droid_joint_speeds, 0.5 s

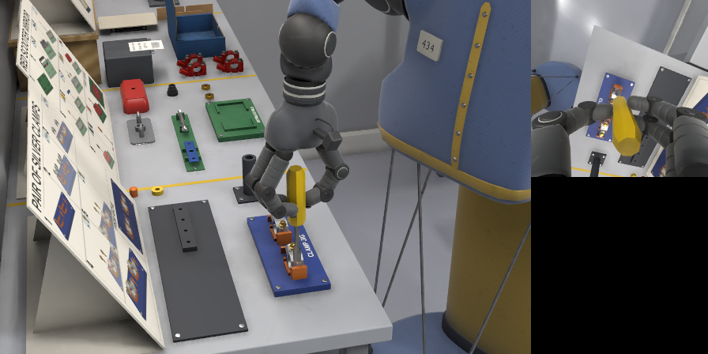R joints 144 0 -130 118 -34 29 -147, 593 110 135, 6 0 -100, 99 -15 6, 17, tips 0 -20 157, 15 20 160, -15 19 160. Torso joints 516. Base. Camera 1287 977 813, -52 -70 -49, -80 60 -2

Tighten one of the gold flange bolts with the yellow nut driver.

[-0.18, 0.06, 0.20, -0.08, -0.36, 0.07, 1.76, 0.98, 0.000, 0.000, 0.000, 0.000, 0.000, 0.000, 0.000, 0.000, 0.000, 0.001, 0.000, 0.000, 0.000]
